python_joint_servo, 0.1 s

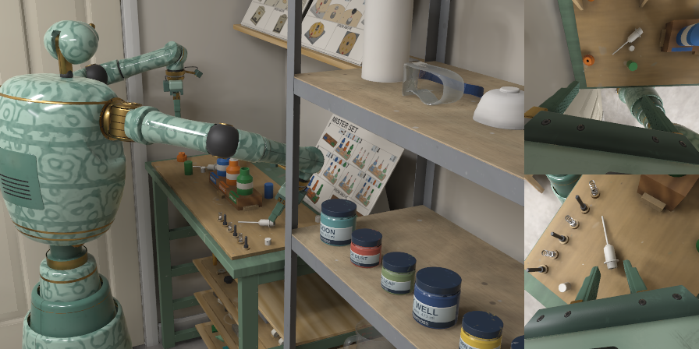R joints 85 94 -100 73 -91 103 19, 299 -586 59, -9 47 -88, 98 20 1, 42. L joints 100 -2 -72 52 129 -133 53, 568 -8 233, 1 0 -100, -76 -64 0, 110. Torso joints 320. Base. Camera -1301 -1531 873, 80 49 -35, 53 -85 0
right.servo_j([1.487, 1.632, -1.740, 1.278, -1.591, 1.801, 0.327])
right.gripper.move(0.042)
left.servo_j([1.742, -0.042, -1.255, 0.914, 2.256, -2.322, 0.923])
left.gripper.move(0.110)
torso.move(0.320)
base.move(0.000, 0.000, 0.000)

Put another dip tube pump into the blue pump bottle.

right.servo_j([1.459, 1.610, -1.767, 1.262, -1.543, 1.744, 0.324])
left.servo_j([1.742, -0.043, -1.255, 0.912, 2.255, -2.322, 0.922])
